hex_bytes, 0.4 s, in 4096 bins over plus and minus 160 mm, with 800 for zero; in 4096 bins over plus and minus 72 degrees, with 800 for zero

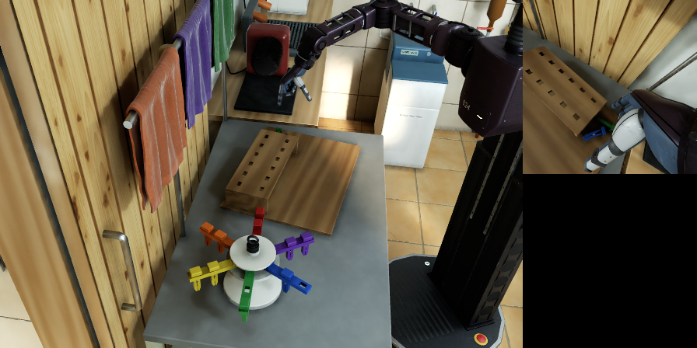R 120 903 1431, 23 93 -28, -95 28 15, 61, tips 13 -10 103, 13 89 104, 5 36 63, -8 34 56, -18 33 50. Base. Camera 1093, 1 65 76, 100 -2 0

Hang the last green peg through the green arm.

84287E9278279A1715401800800800800800800800800800800800800800800800800800800
